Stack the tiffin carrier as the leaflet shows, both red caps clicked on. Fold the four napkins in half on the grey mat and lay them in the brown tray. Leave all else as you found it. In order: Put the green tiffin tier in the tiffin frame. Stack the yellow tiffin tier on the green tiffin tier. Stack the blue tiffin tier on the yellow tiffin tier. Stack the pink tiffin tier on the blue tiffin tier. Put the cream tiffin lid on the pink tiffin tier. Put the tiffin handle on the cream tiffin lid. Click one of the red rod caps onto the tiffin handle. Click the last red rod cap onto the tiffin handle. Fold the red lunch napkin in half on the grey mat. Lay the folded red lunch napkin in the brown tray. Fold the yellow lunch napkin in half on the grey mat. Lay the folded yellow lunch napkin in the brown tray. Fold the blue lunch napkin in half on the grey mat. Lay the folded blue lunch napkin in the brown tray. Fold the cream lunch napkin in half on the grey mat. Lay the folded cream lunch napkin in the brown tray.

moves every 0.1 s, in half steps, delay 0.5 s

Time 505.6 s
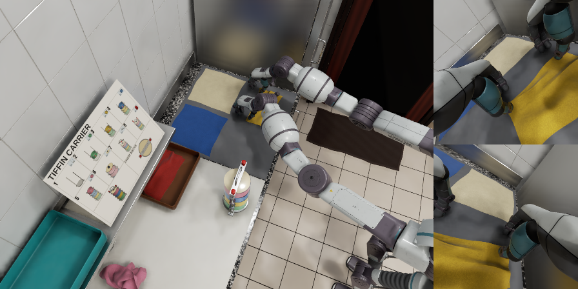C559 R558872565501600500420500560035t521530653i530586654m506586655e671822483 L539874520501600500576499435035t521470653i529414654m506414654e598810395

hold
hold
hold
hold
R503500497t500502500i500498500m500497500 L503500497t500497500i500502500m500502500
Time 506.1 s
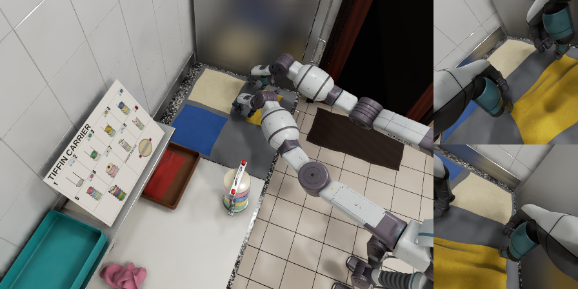C559 R558868566500600501420500560035t521530653i530586654m506586655e671820483 L539870521500600500576500435035t521470653i529414654m506414654e597806395

R508502494499498502500i500499500m500499500 L508500494t500499500i501500500m500501500
R515502493t501509498i500495499m500497499 L512502491t500493499i500503500m500502500e483500483
R520502492t500502500i500498500m500499500 L516502491t500499500i500501500e481502481
R525506490498498499500t500505499i500497499m500498499 L517508489497500501500t500499500
R525514490t501510498i500493499m500495499 L519516490t501492498i500505499m500504499
R515520493t500498500i500501500m500500501 L513522494t500500501i500501500m500501500
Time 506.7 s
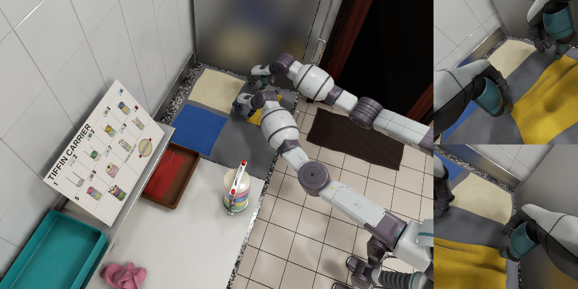C559 R558867566500600501420500560035t521531653i530586654m506586655e671820484 L539870520500600500576500435035t521470653i529414654m506415654e596806394

R508522496500498500500t500503500i500498500m500498500 L505522498t500498500i500501500m500501500
R503520499t499492502i500504501m500502501 L501518498t500493498i500505499m500503499
R502514501 L500510500t500502500i500500501m500500501
R500506500m500502500 L500504500
Li500497501m500498501
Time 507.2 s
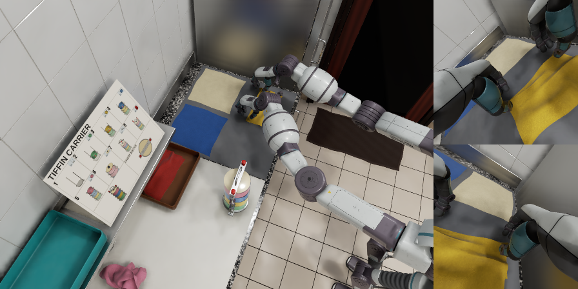C559 R563869563500600500419500559023t522538652i530581654m506582654e678828485 L543872518500600499576500435028t522465653i530417654m506417654e593808390

hold
hold
L500502500
R500504500 L500504500
R500506500 L500506500
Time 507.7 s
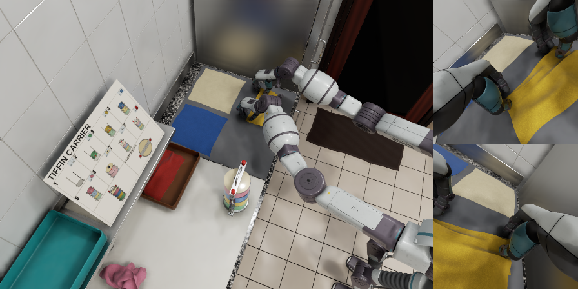C559 R564873563500600500419500558028t521534653i530582654m506582655e679830484 L543875518500600499576500435024t522463653i530419655m506419655e593810390

R500508500 L500506500
R500508500
L500508500
hold
hold
R500510500t500504500i500498500m500497500 Lt500497501i500504500m500504500
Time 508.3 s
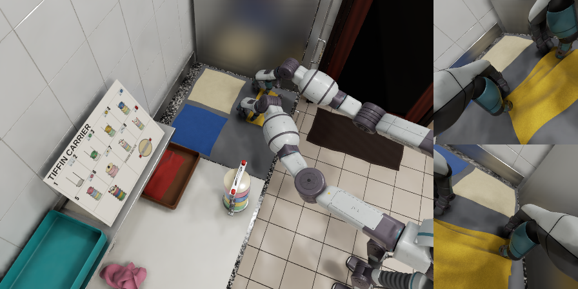C559 R564873563500600500419500558029t521534653i530582654m506583654e679830484 L543876518500600499576500435027t521466653i530418655m506418655e593810390

Rt500505500i500496500m500495500 L500508500t500496501i500506500m500506500
R503508499 L501508498t500495500i500506500
Rt501505500i500496500m500495500 L501508498t500494500i500506500m500506500
R502510501t501505500i500496500m500495500 Lt500494500i500506500m500506500
Rt500505500i500496500m500495500 L498508499t500494500i500506500m500506500
R502510501t500506500i500496500m500495500 L499508497t501493499i500506499m500506499
R502510501t500507499i500496500m500495500 Lt500498499i500506499m500506499
